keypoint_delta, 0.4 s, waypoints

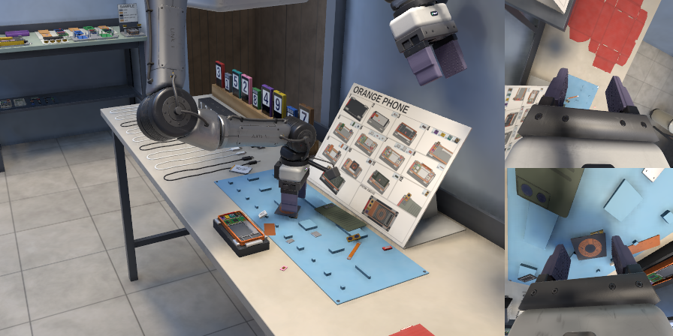R 102 607 1175, 0 100 0, -34 0 -94, 69. L 304 204 844, 37 83 -42, -76 1 -65, 63. Base. Camera 645, 0 41 91, 100 0 0

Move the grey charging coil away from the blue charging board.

R488521501496498508495503508 L500500500 B500500500
